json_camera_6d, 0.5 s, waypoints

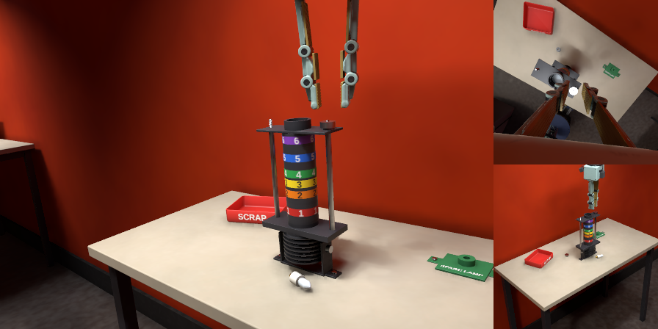R 141 -121 686, 9 96 25, 94 0 -34, 36. Camera 378, -9 -97 -22
{"arm": {"position": [0.141, -0.121, 0.686], "rotation": [0.329, -0.263, 0.907, 0.940, -0.001, -0.341], "gripper": 0.036}}

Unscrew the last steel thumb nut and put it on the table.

{"arm": {"position": [0.134, -0.090, 0.676], "rotation": [0.386, -0.238, 0.891, 0.918, 0.012, -0.395], "gripper": 0.036}}
